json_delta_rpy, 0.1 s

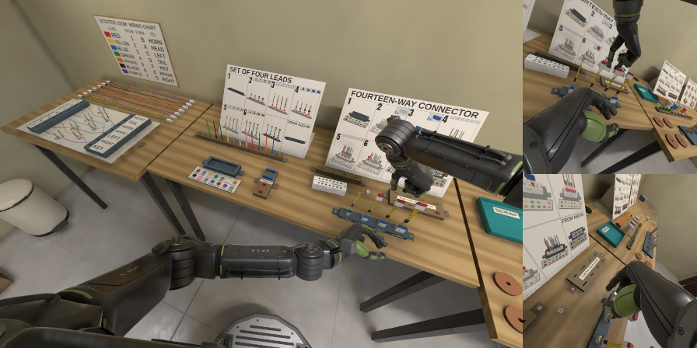R 522 -369 927, 7 -2 -100, -16 -99 0, 7, tips 15 31 125, 15 62 126, 6 44 74, -10 40 66, -21 39 60. L 346 -283 880, -16 -91 -38, -98 17 -1, 14, tips 15 -32 124, 24 -61 125, 6 -61 125, -10 -40 66, -22 -39 59. Base. Head 6 49. Camera 102 6 1426, 65 7 -75, 10 -99 0

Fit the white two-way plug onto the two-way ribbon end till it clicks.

{"right": {"position": {"x": 15.3, "y": 8.9, "z": -15.0}}, "left": {"position": {"x": -0.3, "y": -0.1, "z": 0.1}}}
